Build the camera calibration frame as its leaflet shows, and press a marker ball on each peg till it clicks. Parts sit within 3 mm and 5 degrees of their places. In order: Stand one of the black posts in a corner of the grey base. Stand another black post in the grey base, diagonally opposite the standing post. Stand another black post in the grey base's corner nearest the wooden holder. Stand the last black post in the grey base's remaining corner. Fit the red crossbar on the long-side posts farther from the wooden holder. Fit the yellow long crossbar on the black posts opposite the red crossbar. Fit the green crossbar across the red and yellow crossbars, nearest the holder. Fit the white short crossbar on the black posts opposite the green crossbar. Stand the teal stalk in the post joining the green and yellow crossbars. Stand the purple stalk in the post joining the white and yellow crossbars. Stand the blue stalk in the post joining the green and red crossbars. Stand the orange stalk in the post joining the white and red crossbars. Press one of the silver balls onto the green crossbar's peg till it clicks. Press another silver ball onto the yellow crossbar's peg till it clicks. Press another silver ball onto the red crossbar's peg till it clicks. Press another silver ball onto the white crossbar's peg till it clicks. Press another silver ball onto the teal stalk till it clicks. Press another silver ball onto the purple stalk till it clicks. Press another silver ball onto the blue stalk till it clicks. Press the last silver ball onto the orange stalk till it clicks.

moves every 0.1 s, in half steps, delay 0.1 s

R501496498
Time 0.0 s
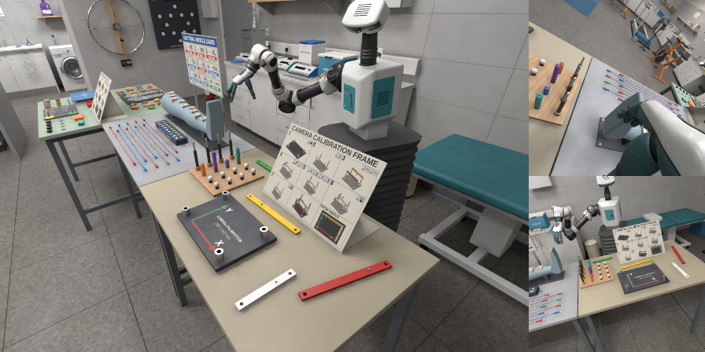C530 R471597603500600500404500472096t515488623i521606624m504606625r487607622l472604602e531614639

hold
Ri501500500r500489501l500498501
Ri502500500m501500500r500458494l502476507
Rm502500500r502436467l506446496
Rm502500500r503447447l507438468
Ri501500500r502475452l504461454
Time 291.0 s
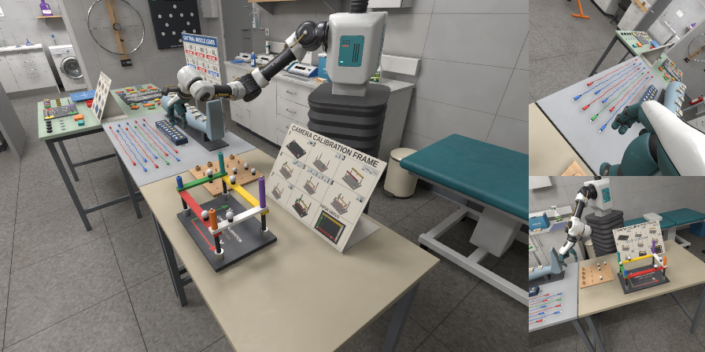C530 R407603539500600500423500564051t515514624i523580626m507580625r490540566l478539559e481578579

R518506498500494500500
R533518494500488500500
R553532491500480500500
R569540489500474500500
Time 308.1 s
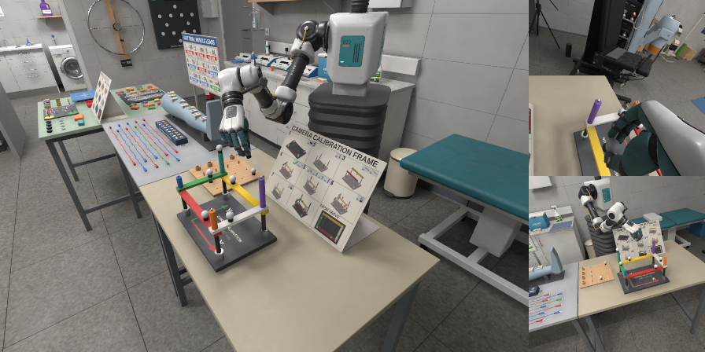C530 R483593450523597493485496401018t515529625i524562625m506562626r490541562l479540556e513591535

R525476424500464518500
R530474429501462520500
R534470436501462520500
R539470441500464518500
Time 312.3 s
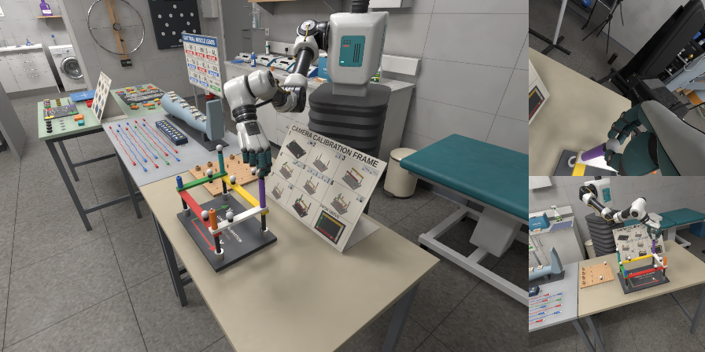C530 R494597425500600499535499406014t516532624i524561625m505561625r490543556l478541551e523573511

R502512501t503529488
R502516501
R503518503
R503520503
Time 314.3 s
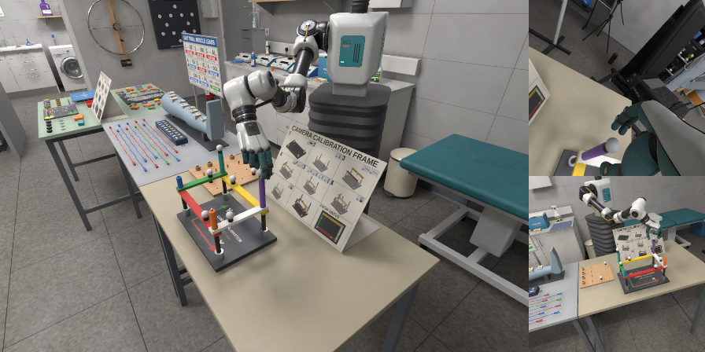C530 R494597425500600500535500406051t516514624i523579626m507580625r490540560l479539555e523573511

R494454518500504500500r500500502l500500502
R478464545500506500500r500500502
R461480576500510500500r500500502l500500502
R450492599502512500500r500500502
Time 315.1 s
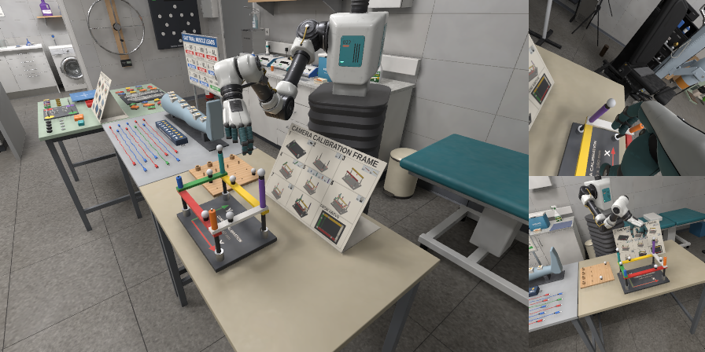C530 R481589451500600500523500403052t515513624i523580626m507580625r490540565l479539559e513583525

R477498615502514500500
R482500618502514500500
R487504616502512500500
R493516615501512498500
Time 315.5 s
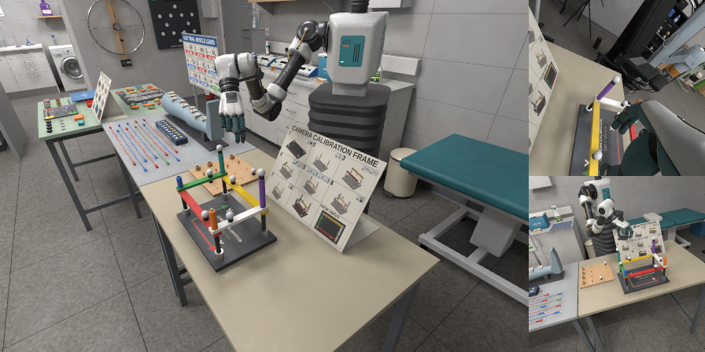C530 R476590473499600500513500401052t515513624i523580626m507580625r490540566l479539559e502591547

R500528607500512498500
R505542596500512498500
R508552584501512498500
R511558571501512498500
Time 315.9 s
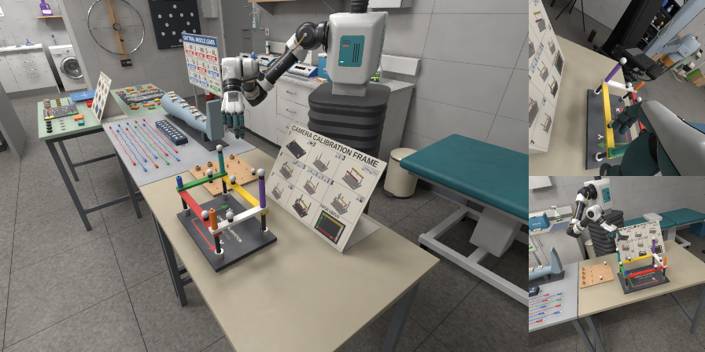C530 R475596494500600500505500400052t515513624i523580626m507580625r490540566l479539559e488585584

R512558557500510500500
R512558549500510500500
R511562545500510500500
R515570544500510500500e470378536
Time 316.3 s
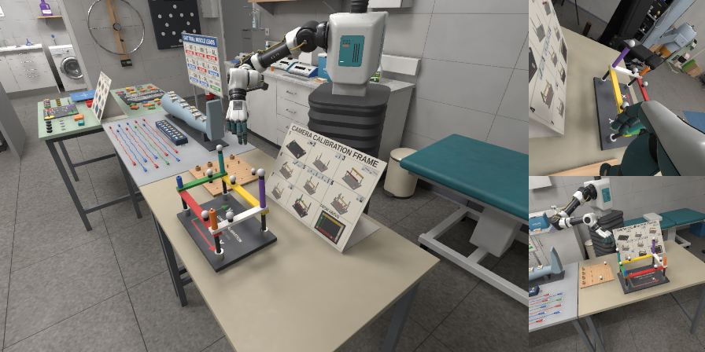C530 R477608506500600501498501400052t515513624i523580626m507580625r490540566l479539559e480564608

R520576547500508498500e490434525
R520582549501510498500e532528539
R517584551500512500500e571598555
R517588551500514500500
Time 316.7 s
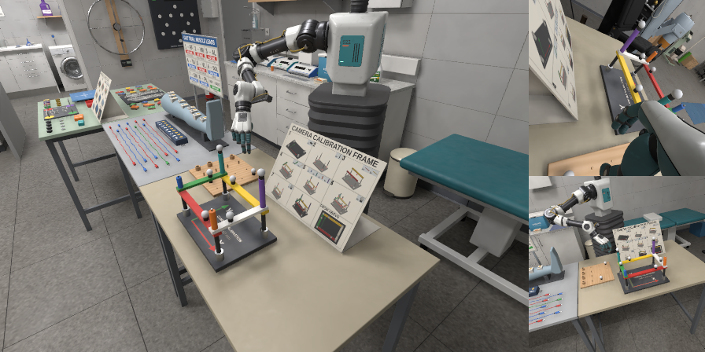C530 R480623516501600501491501400052t515513624i523580626m507580625r490540566l479539559e478551616

R519586551500512500500
R514574540502510500500
R511562526
R504544509500504500500
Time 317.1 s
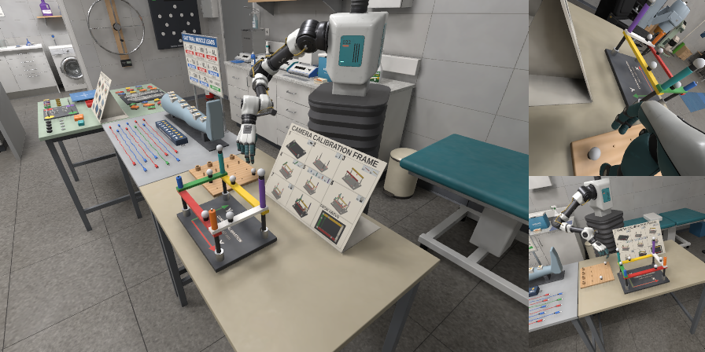C530 R483639525501600501484501401052t515513624i523580626m507580625r490540566l479539559e496572625

R502532501
R501518498
hold
R501500498
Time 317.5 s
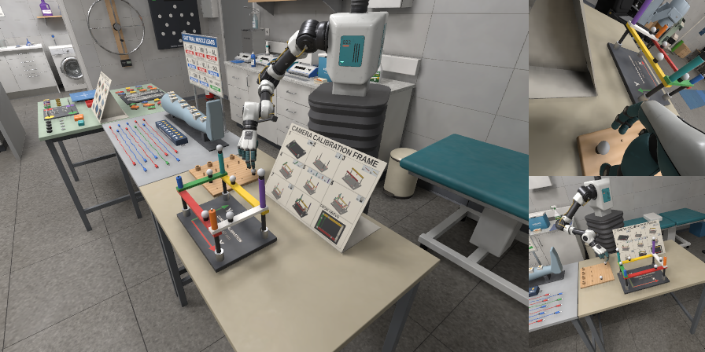C530 R483645526501600501482501402052t515513624i523580626m507580625r490540566l479539559e505580626

hold
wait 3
R501500494
hold
hold
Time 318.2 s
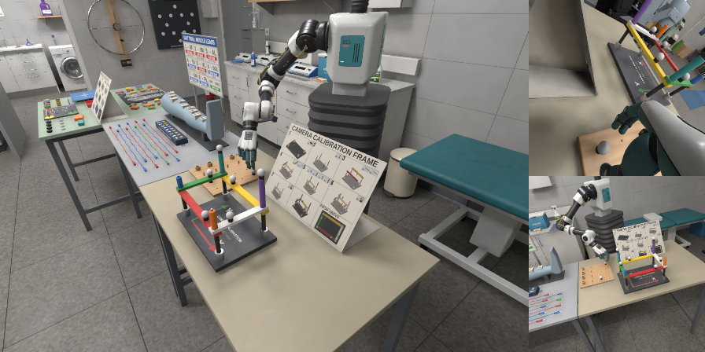C530 R483646526501600500482501402052t515513624i523580626m507580625r490540566l479539559e506581625

hold
R501512496500500502500t500509500i500492500m500492500
R501526496t500512500i500488500m500488500
R503534495500500502500t500512500i500487500m500488500
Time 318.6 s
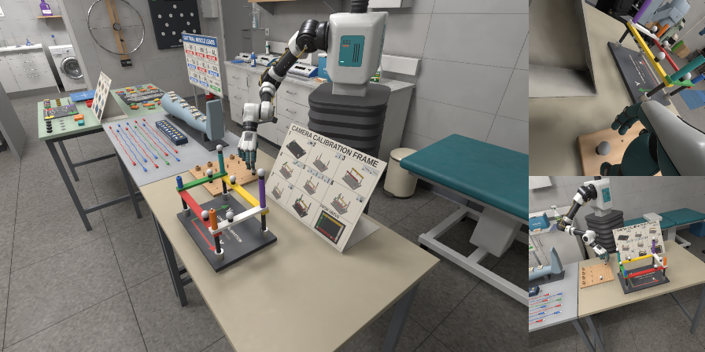C530 R483647525501600501482501402044t515517624i523576626m507576625r490540566l479539559e507582625

R501532496t500511500i500488500m500488500
R501522496t500509500i500494500m500495500
R500514498t500503500i500495500m500495500
Rt500501500m500499500
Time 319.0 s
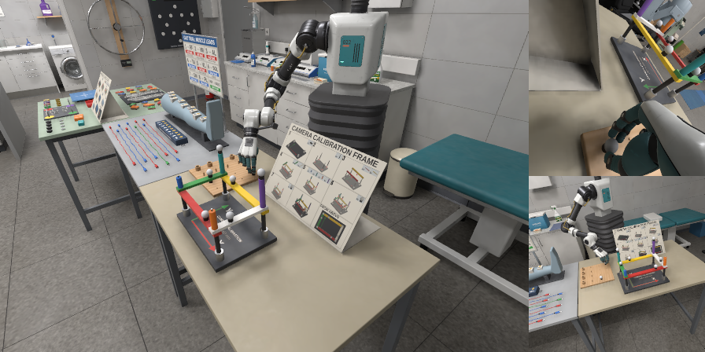C530 R483653525500600501482501402019t515530625i523563626m507564625r490540566l479539559e513589622

Rt501506498i500495499m500496499r500500499
R501500498t502514495i499492497m499494497r500500497l500500498
Rt502516495i499492497m499493497
Rt501514496i499492498r500500497l501500497
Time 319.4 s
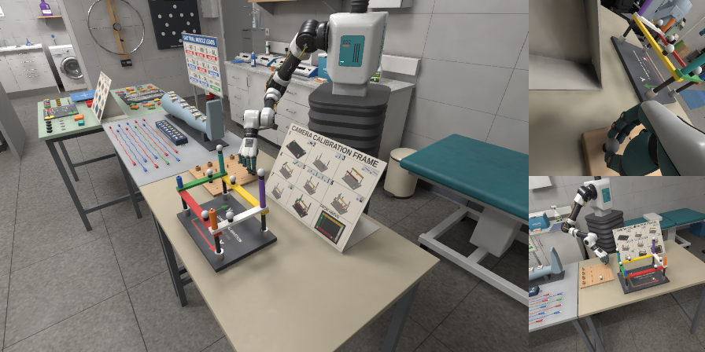C530 R483654525500600501482501402016t515531624i524561625m506562625r490540564l479539558e514589622

Rr500500497l501501497
hold
R501492498t501510498i499493498m500496499r500500497l500500498
R501482498t501508498i499495498m500497499r500500497l500500498
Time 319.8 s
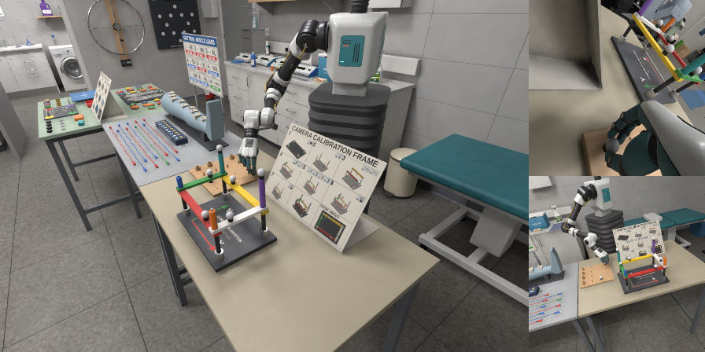C530 R483654525500600501482501402016t515531624i524561626m506561624r490540561l479540555e514590622

R494470493t501506499m500498500l500500498
R485462487500502500500t501505499i499496499r500501498l500501498
R465456474500504500500t501504499i499497499l500501499
R445452460500506500500m500499499r499502500l500501500
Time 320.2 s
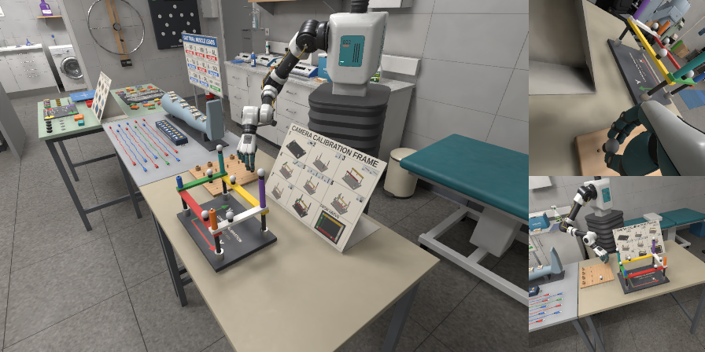C530 R481648524500600501482501402017t514530624i524561626m506562625r490541558l479540553e510586622

R430450449500506500500t501504499r500501501l500500501
R422446443500508500500t501504499r500500502l500500502
R420444441500508500500t501503499r500500502
R419444440500508502500m501499500r500500502l501500502
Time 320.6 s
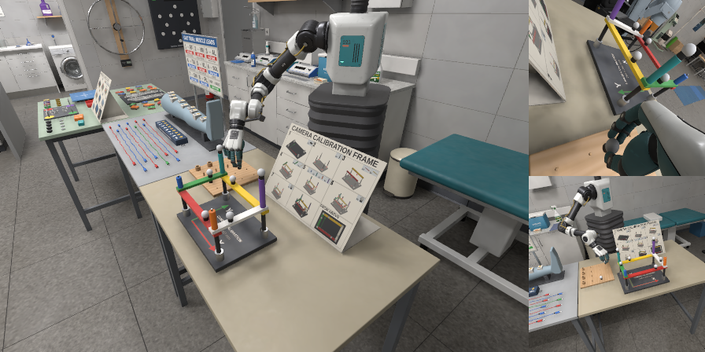C530 R467639514500600500477501403017t515529624i524561625m506562625r490541559l478540554e498583615

R421444437500508502500r500500502
R426444432500508502500
R429442429500508500500i500498500l500499501
R434444426500508500500
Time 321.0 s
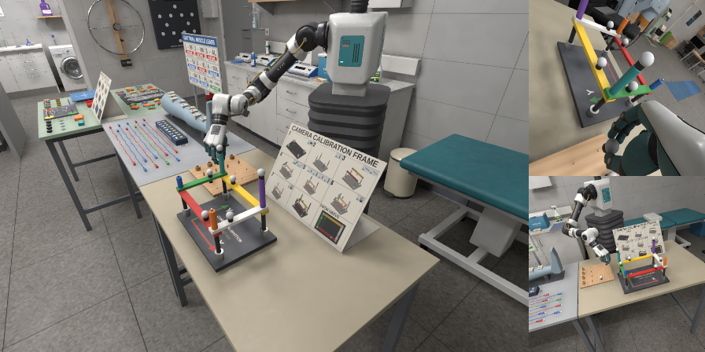C530 R451628502500600501472501404018t515529624i524561625m507562625r490541561l479540555e493586599

R440444422499508502500
R445444417499508502500
R448444414500510502500
R451442411500510502500
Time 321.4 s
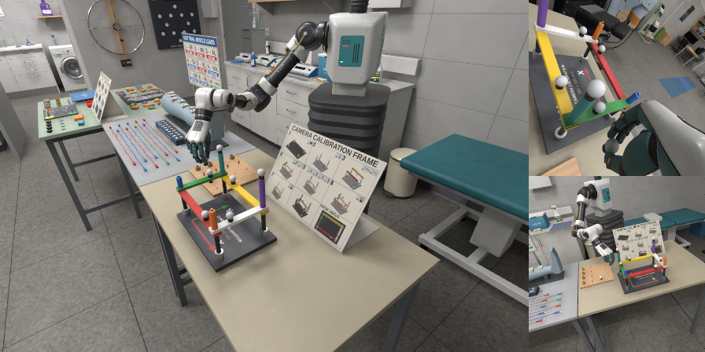C530 R439618487500600500467500406018t515529624i524561626m507562625r490541562l479539556e491589576

R455444410500508502500
R459444409499508502500
R462448411499508502500
R463450416499508502500
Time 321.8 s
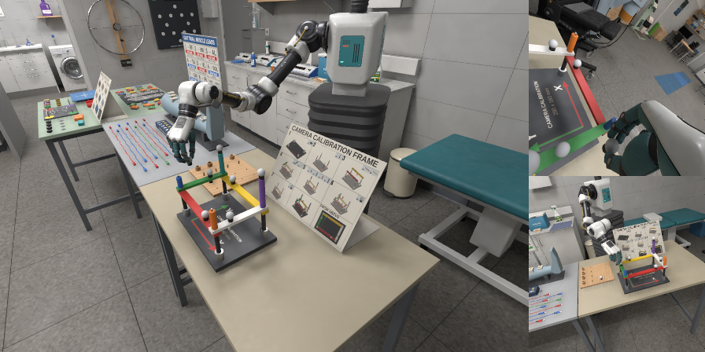C530 R430608469501600500461500408018t515529624i524561626m507562625r490541562l479539556e492583549

R471466433500506502500
R480490453
R490512478
R496522493499502502500
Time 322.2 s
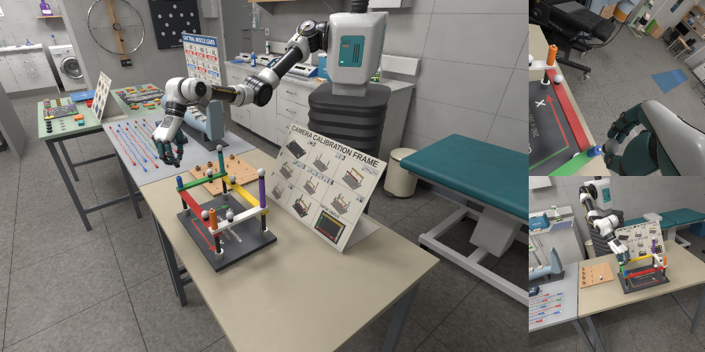C530 R424603456501600501459501409018t515529624i524561626m507562625r490541562l479539556e492569531

R500518502
hold
R502500501
hold
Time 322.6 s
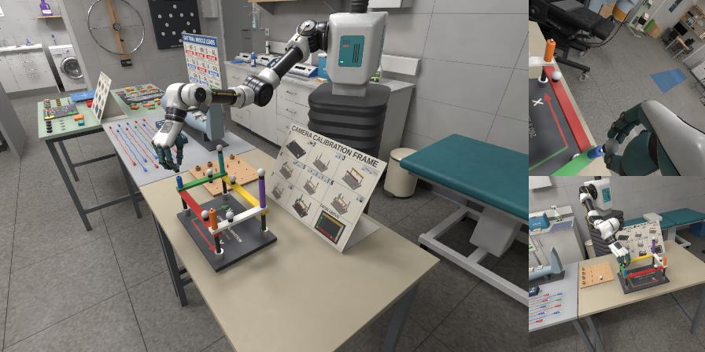C530 R424607456500600500458500409018t515529624i524561626m507562625r490541562l479539556e493569530

hold
hold
hold
R505494505
R506494507
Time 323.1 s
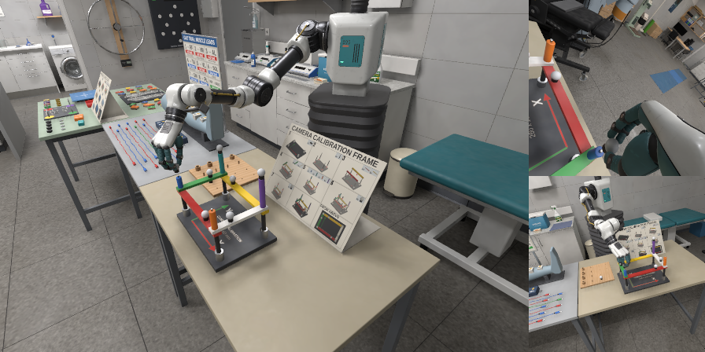C530 R423607456500600500458500409018t515529624i524561626m507562625r490541562l479539556e493569530

hold
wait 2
Rt501506499i499496499r500500501
R502500501t502511498i499494498m499496499r500500499l500501499
R502504500t502515496i498492497m499494498r500500497l500501498
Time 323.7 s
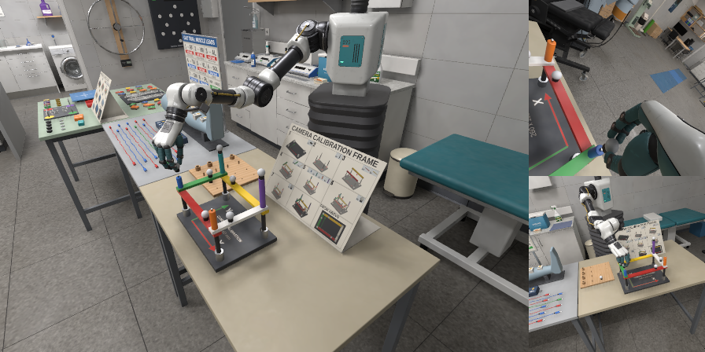C530 R424607457500600500458500409017t515529624i524561626m507562625r490541562l479539556e493570531

R502506500
R502506500t502515496i498491497m500494498l501501498
R504506501r500501497l501501498
R504506501l500501498
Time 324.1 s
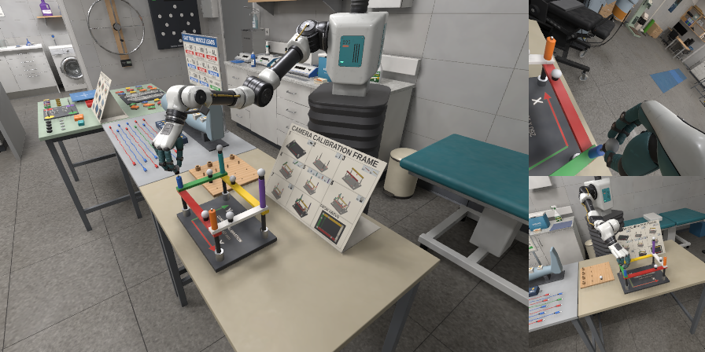C530 R423609456500600500458500409016t515531624i524561626m506561625r490541559l479541554e493570530

R504506501
R502506501
R504506501t501514496r499501499l500500499
R504506501
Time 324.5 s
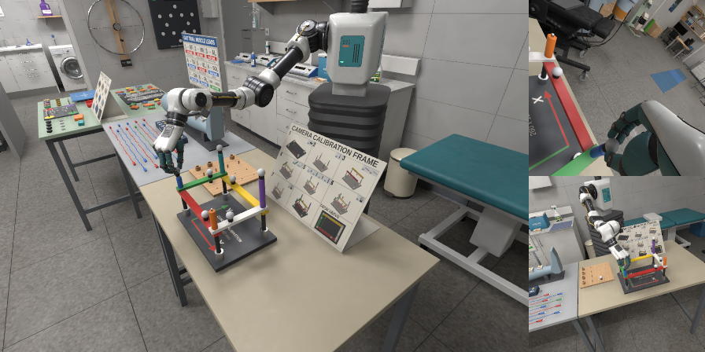C530 R423611456500600500458500409016t515531624i524561626m506561625r490542557l478542552e493570530

hold
R502496501
hold
R502496501
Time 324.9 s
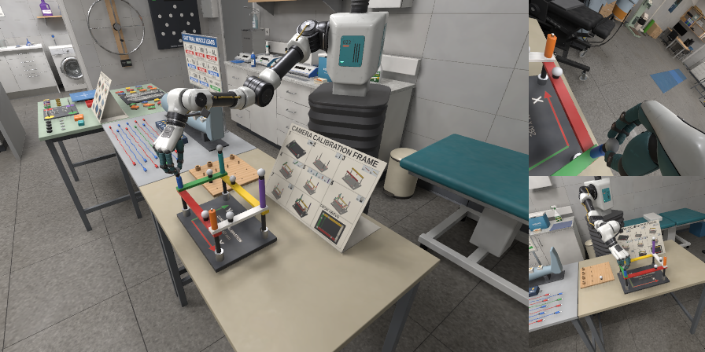C530 R423611456500600500458500409016t515531624i524561626m506561625r490543556l478542551e493570530

hold
hold
hold
R505484505
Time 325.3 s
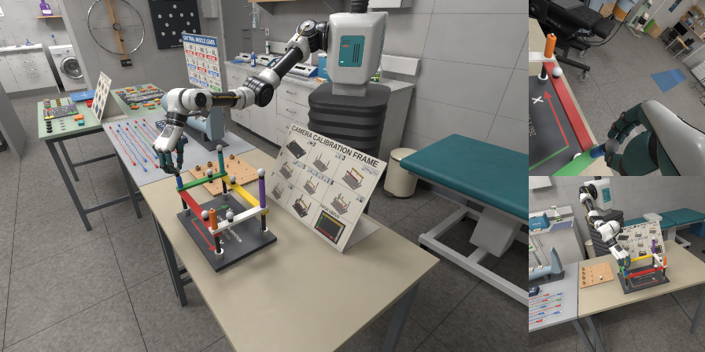C530 R423611456500600500458500409016t515531624i524561626m506561625r490543556l478542551e493570530

R505474505
R505480503
R505494503
R504500501
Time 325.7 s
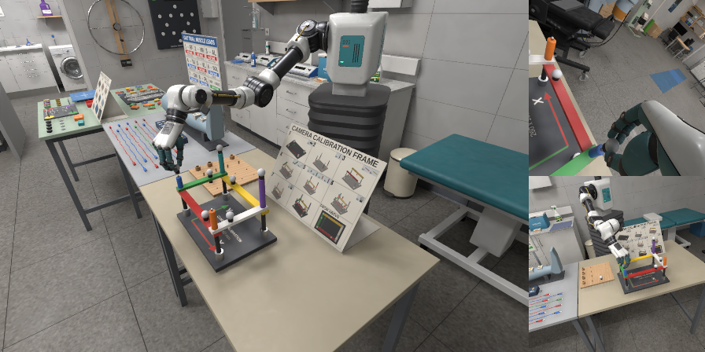C530 R424608457500600500458500409016t515531624i524561626m506561625r490543556l478542551e493570531

R502498501
hold
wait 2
R504498501
R504502501
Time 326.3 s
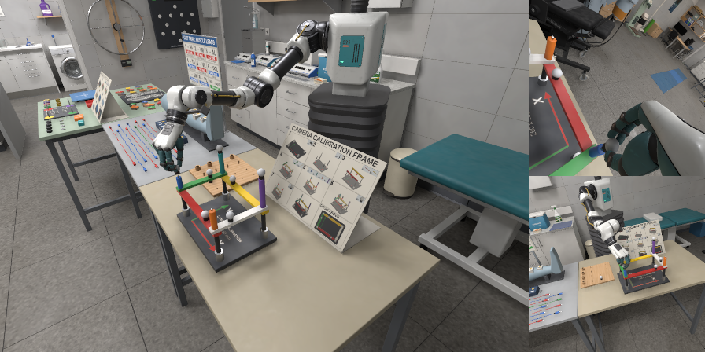C530 R424609457500600500458500409016t515531624i524561626m506561625r490543556l478542551e493570531

R504506501
R502508501
R502508501
R502506501
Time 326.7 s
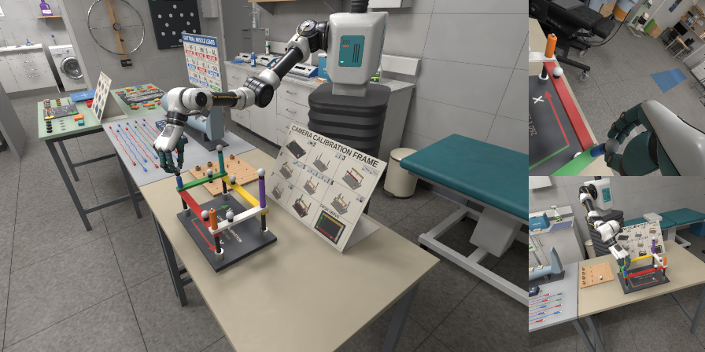C530 R424611457500600500458500409016t515531624i524561626m506561625r490543556l478542551e493570531

R504504501
hold
hold
hold
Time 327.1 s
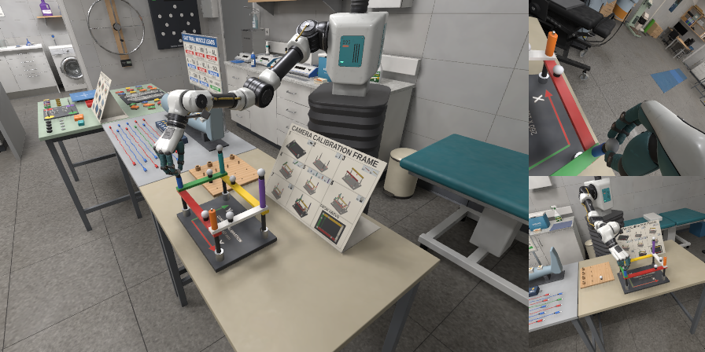C530 R424612457500600500458500409016t515531624i524561626m506561625r490543556l478542551e493571531

R502498501t502522492i498487495m499489495
R502500501t503529488i497483493m499486493
R502502501t503530488m499486493
R504504501i497483494
R504508501
R504512501
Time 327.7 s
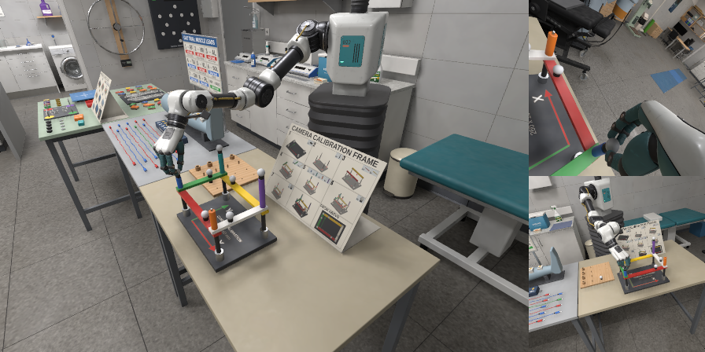C530 R424612457500600500458500409014t515531624i524560625m506560625r490543556l478542551e493570530

R503514503
R503516503
R503520503
R505522503
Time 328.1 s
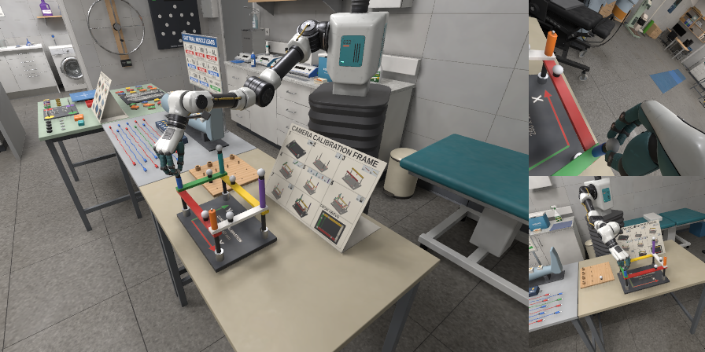C530 R423612456499600499458499409014t514531624i524560626m506560625r490543556l478542551e493570530

R505522503
R505522503
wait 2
R505518503t502515495i498491497m500493497
R503512503t500499500i500499500m500499500
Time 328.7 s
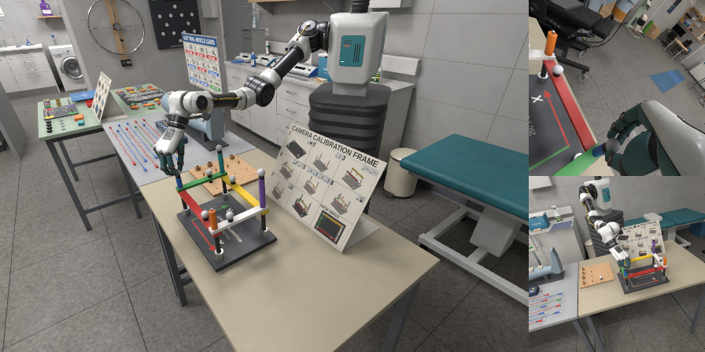C530 R424613456499600499458499409014t514531624i524560626m506560624r490543556l478542551e493570530

R503508503t500498500i500502500m500502500
R503504503t500497500i500505500m500504500
R504498501t500492499i501512499m500512500r500499502l500499501
R506486501t500484500i499519500m500518501r500500504l500500503
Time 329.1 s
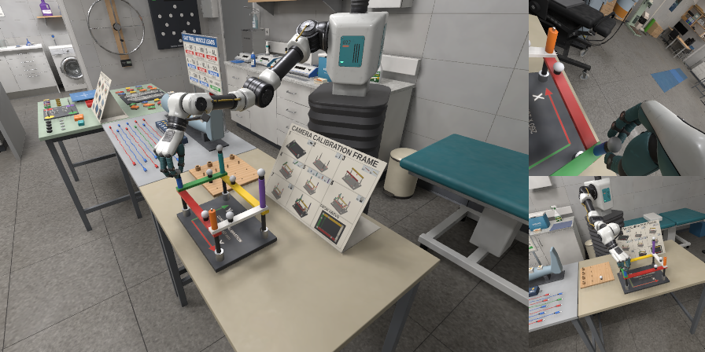C530 R423614457500600500458500409020t514528624i524563626m506563624r490543556l478542551e493571530

R507476502t501487500i499515500r500499504l500499503
R505468503r501497504l501498506
R503458503r500497504
R505452511r500498504l500500503
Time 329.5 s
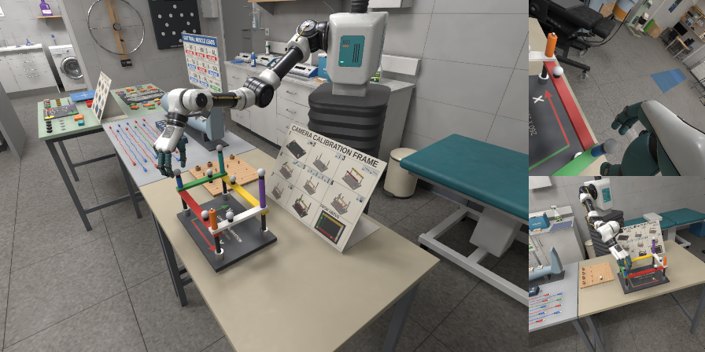C530 R424610457500600500458500409051t515514624i524580625m506579625r490540561l478539556e493571531

R510462541r500500502l500500502
R519480576r500500502
R525494603
R529496610r500500502l501500501
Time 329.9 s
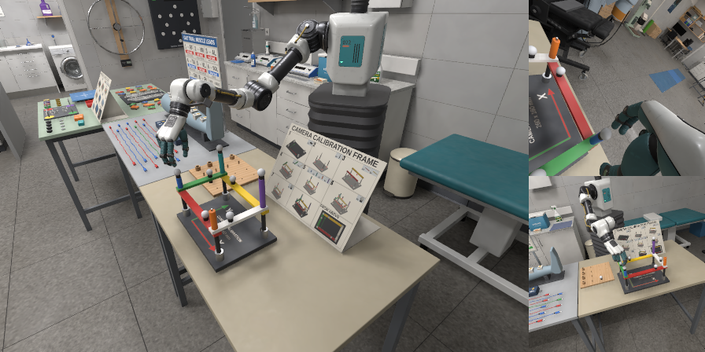C530 R426605466499600500458500409051t515514624i524580625m506580625r490539564l478539559e491576538

R530502612r500501501
R529512610501500498500r500501501
R527530602
R527546594
